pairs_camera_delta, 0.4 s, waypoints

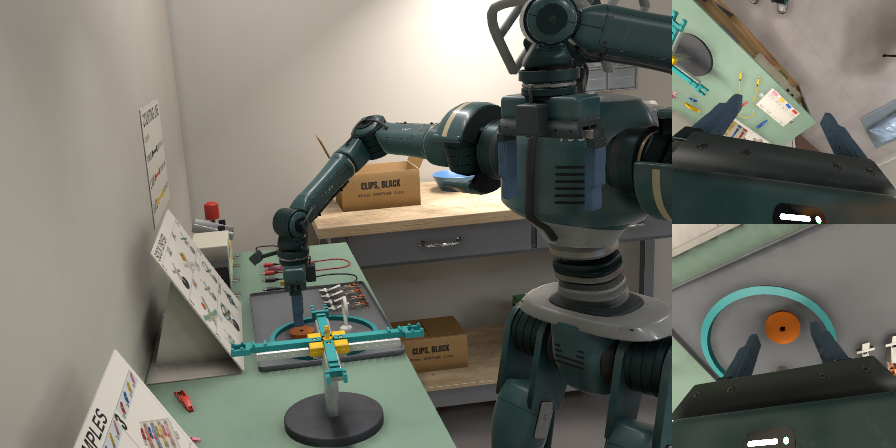R -83 200 1716, 7 97 23, -4 -23 97, 70. L 262 -37 954, 7 97 23, 63 14 -76, 110. Base. Camera 1476, -7 -97 -23

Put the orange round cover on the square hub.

R: position x=+6 y=+30 z=+3 rotation rx=+0.5 ry=-0.7 rz=+0.3 | base forward=+0 left=+0 turn_left=+0.0
